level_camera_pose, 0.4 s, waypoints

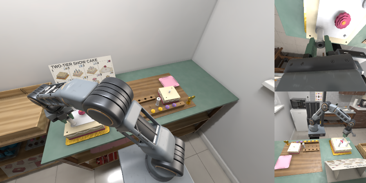R -370 513 268, 0 100 1, 75 -1 66, 26. Base. Camera 682, 0 75 66, 100 0 0
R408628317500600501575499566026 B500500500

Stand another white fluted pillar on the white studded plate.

R407628317500600501575499566043
